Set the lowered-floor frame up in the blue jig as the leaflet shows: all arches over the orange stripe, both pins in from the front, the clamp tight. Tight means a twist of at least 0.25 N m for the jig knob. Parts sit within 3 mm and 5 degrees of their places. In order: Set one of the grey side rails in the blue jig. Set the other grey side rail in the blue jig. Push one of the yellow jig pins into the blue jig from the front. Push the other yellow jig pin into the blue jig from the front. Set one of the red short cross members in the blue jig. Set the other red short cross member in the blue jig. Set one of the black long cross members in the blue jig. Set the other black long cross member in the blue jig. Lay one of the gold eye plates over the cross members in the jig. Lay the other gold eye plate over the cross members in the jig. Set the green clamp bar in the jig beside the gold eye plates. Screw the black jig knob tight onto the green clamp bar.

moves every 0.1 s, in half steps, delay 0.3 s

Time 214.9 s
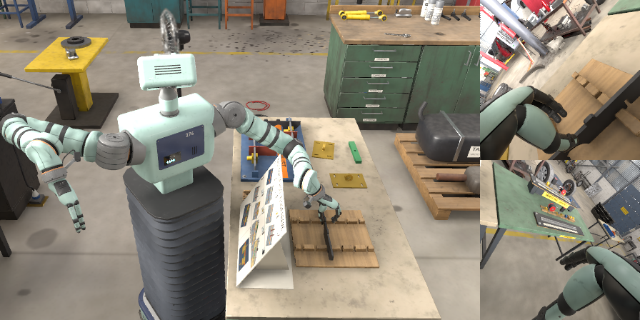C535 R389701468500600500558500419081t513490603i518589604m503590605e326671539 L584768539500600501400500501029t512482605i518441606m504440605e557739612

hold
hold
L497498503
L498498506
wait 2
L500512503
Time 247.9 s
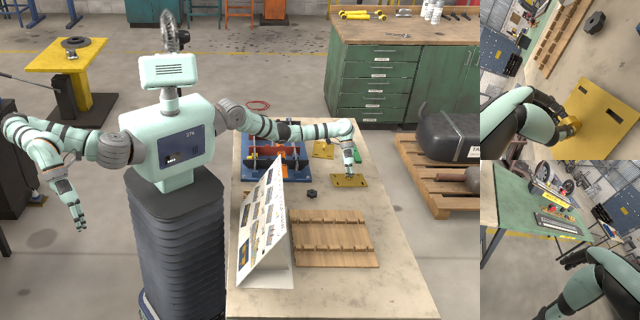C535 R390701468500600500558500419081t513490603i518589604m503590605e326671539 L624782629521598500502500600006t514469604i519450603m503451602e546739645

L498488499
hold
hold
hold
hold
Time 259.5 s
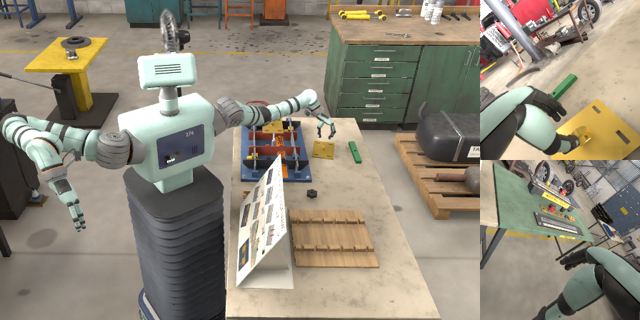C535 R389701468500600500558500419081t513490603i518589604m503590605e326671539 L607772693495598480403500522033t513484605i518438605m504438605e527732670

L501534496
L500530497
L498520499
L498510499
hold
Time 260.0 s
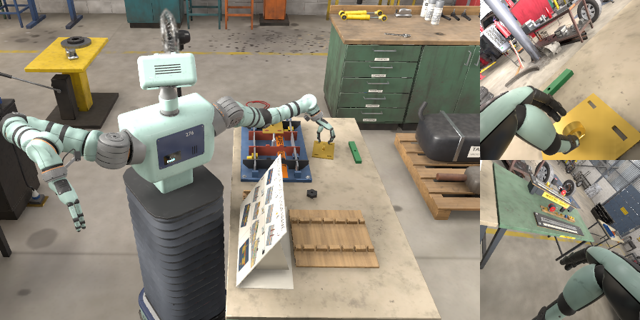C535 R389701468500600500558500419081t513490603i518589604m503590605e326671539 L607780692495598479403500522033t513484605i518438605m504438605e528734668

hold
hold
Lt499487500i500507501m500508501
Lt500480497i500515496m500514495
Lt501478495i500515496m500514494
Lt503479493i500514495m500513493
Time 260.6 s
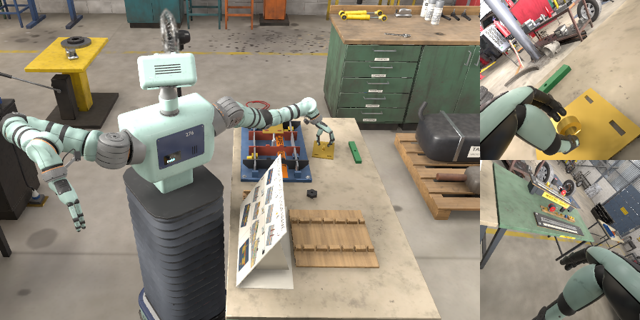C535 R389701468500600500558500419081t513490603i518589604m503590605e326671539 L607783692495598480403500522033t513484605i518438605m504438605e529735667

Lt504478492i499513494m500512493
Lt504476490i499513494m501512493
Lt503475489i499513494m501512493
Lt503475488i499513494
L500494497
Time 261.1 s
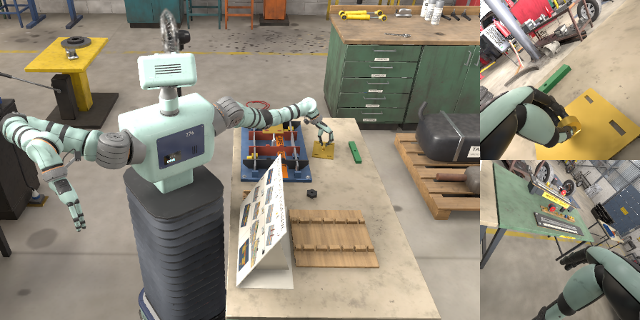C535 R389701468500600500558500419081t513490603i518589604m503590605e326671539 L607783692495598480403500522007t513469604i519450603m503450602e529735667

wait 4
L500492497
hold
hold
L500488497
L500484497
L500478497
L500472497
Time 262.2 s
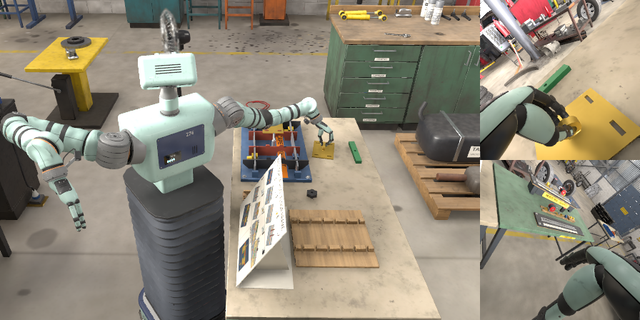C535 R389701468500600500558500419081t513490603i518589604m503590605e326671539 L607783692495598480403500522006t513469604i519450603m503450601e529735667

L500464497
L498458499
L498444499
L497436497
L497432495
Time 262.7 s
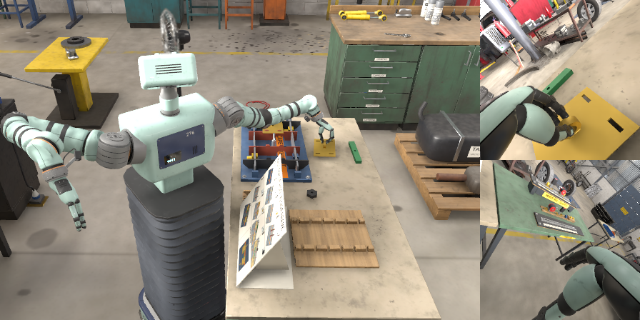C535 R389701468500600500558500419081t513490603i518589604m503590605e326671539 L608779692495598480403500522006t514469604i519450603m503451601e527734668

L494430488500498500500e490490512
L489434473500498503500
L479444460500498503500
L466448457499496502500
L454454458499496502500
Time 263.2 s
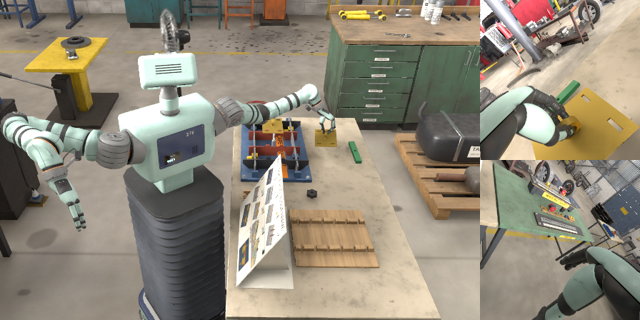C535 R389701468500600500558500419081t513490603i518589604m503590605e326671539 L607763692495598480402500522006t514469604i519450603m503451601e525731672

L443466449497496503500
L433480443499496504500e433520510
L420488446499496504500
L411492451
L406494457497498503500
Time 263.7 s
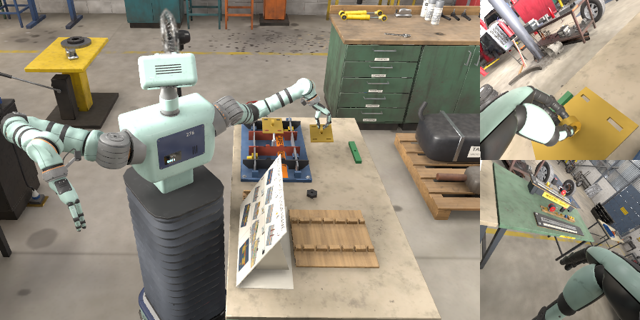C535 R389701468500600500558500419081t513490603i518589604m503590605e326671539 L597752680494598480402498518006t514469604i519450603m503451601e511733677

L405494465497498503500e413512496
L409496470497498503500
L413498474
L419500476497500503500
L426502477499498504500e430506479
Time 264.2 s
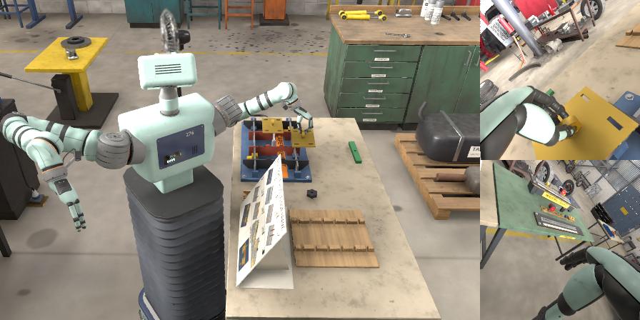C535 R389701468500600500558500419081t513490603i518589604m503590605e326671539 L576751669493598481401496515006t514469604i519450603m503451601e488738677

L438506481e443510475
L451512484e449508474
L463514488
L472514490
L481512492499500502500
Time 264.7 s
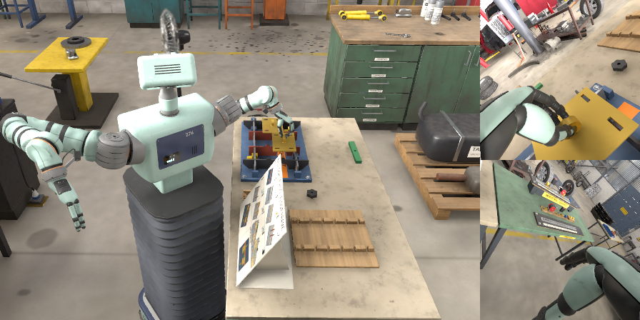C535 R389701468500600500558500419081t513490603i518589604m503590605e326671539 L552753662492598480401495513006t514469604i519450603m503451601e468741672

L488510496
L494508498
L498506499
hold
hold
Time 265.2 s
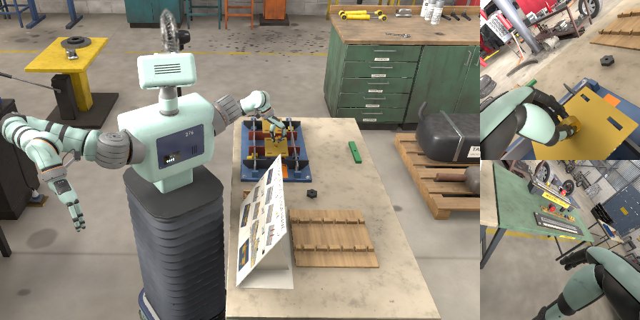C535 R389701468500600500558500419081t513490603i518589604m503590605e326671539 L544758660491598480401494513006t514469604i519450603m503451601e460743666

hold
L501494498
hold
L503496500
L503498500
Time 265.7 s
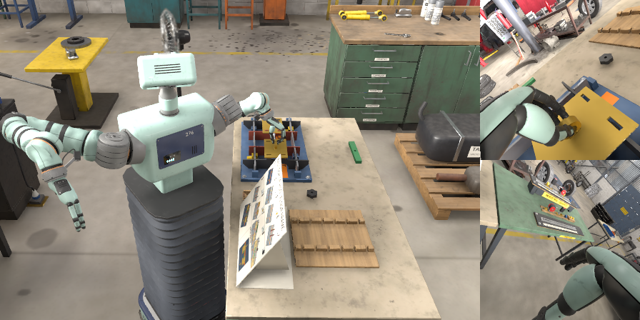C535 R389701468500600500558500419081t513490603i518589604m503590605e326671539 L544759660491597479401494513006t514469604i519450603m503451601e459744665

hold
hold
hold
L500500497500498500500
L500504497500496500500
L500504497
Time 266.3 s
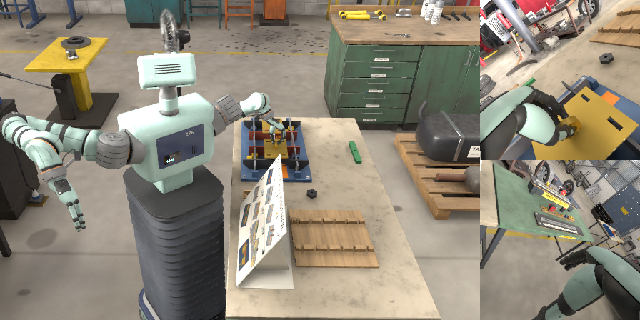C535 R389701468500600500558500419081t513490603i518589604m503590605e326671539 L544760660491597479401494513006t514469604i519450603m503451601e459745664

L500502497500498500500
L500502500
L500502500
L501504498
L503506497e503514490
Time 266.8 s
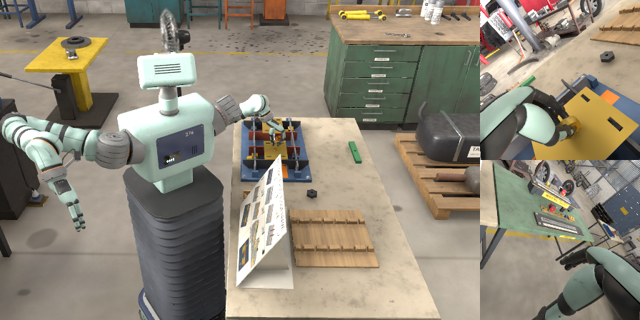C535 R389701468500600500558500419081t513490603i518589604m503590605e326671539 L544762659492597479401494511006t514469604i519450603m503451601e459746662

L501506498
L501504498
hold
L500496497
hold
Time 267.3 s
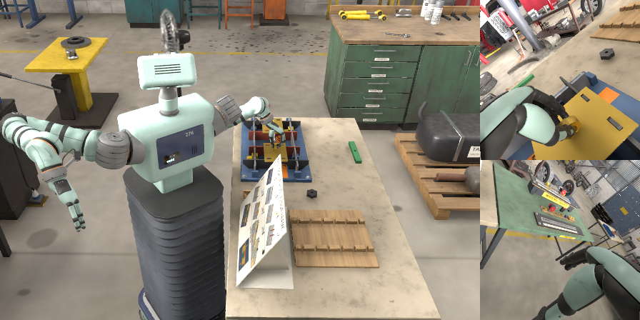C535 R389701468500600500558500419081t513490603i518589604m503590605e326671539 L544765660492597479401494510006t514469604i519450603m503451601e459749660

hold
L501500498t502481492i499510496m501508496
L501498498t501493498i500503499m500503499
Lt500501500i500499500m500499500
Li500499500
Lt500502500i500498500m500498500
L501494498t500502500i500498500m500498500
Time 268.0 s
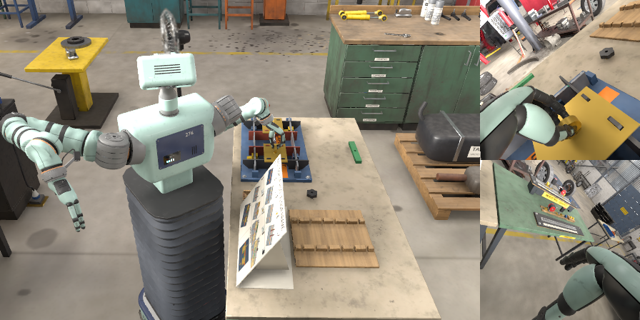C535 R389701468500600500558500419081t513490603i518589604m503590605e326671539 L544766660492597479401494510007t514470605i520449603m503451601e459749660

L501482498t500507500i500494501m500493501
L503466497t499512500i499489502m500489503
L514454489t499510500m500490503
L528454479i498495501
L539476470i499500500m500499501e541496525
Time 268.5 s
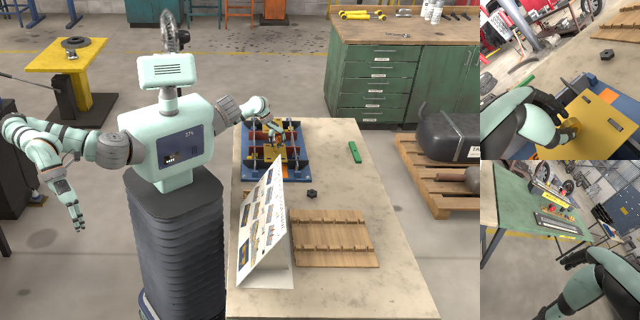C535 R389701468500600500558500419081t513490603i518589604m503590605e326671539 L544763659492597479401494510018t514475605i520444604m503445602e459748661

L546502465i499501500e548516508
L544510468500500500500e543518501
L533508475e531514500
L517502485e517508498
hold
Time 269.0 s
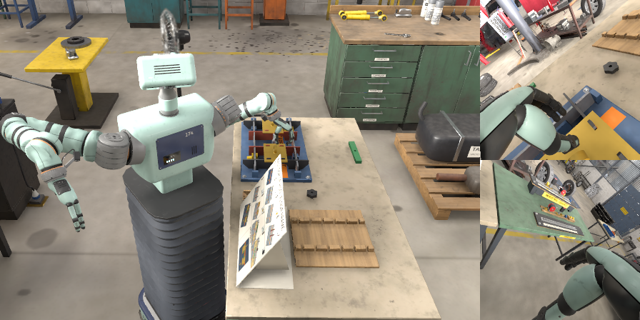C535 R389701468500600500558500419081t513490603i518589604m503590605e326671539 L553757653491597479401493511033t513484605i518438605m503438605e467745669

hold
hold
hold
R503488500e499488502 L503488500e483450530
R503472500e501464506 L503474500e472394560
